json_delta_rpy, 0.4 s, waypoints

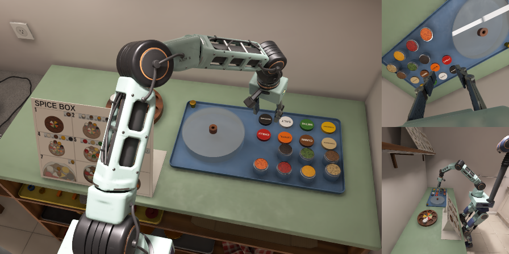R 579 -297 188, 20 -7 -98, 32 95 -1, 60. Base. Camera -165 -257 1043, 59 18 -79, 22 -97 -6

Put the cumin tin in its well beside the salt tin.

{"arm": {"position": {"x": -23.5, "y": -146.2, "z": -29.5}, "rotation": {"roll": -0.7, "pitch": -1.0, "yaw": -2.4}}, "base": {"forward": 0.0, "left": 0.2, "turn_left": 0.0}}
